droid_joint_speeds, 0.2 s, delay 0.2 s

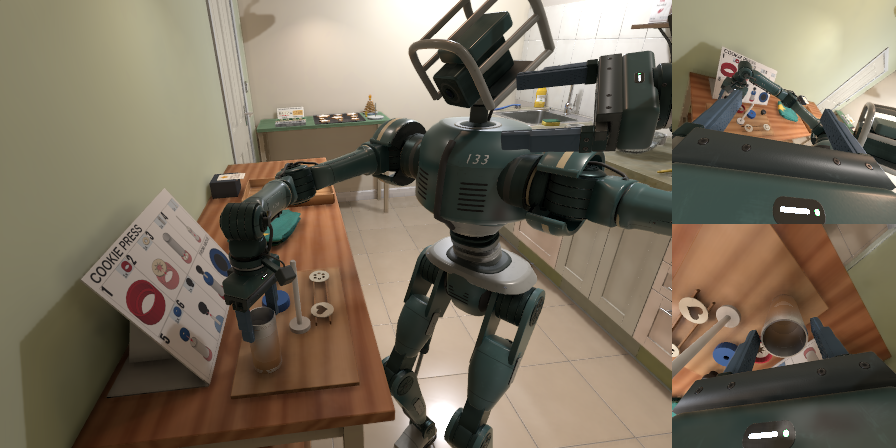R joints 85 11 -74 56 -103 99 -73, 588 -76 117, 1 1 -100, 90 44 1, 71. L joints 96 84 -50 109 -25 61 -8, 358 240 501, 32 -94 -12, -84 -34 42, 110. Torso joints 429. Base. Camera 817 449 582, -56 -70 -44, -76 65 -5

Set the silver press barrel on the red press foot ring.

[0.00, 0.00, 0.00, -0.01, 0.01, 0.00, -0.01, 0.59, 0.00, 0.00, 0.00, 0.00, 0.00, 0.00, 0.00, 0.00, 0.000, 0.000, 0.000, 0.00]
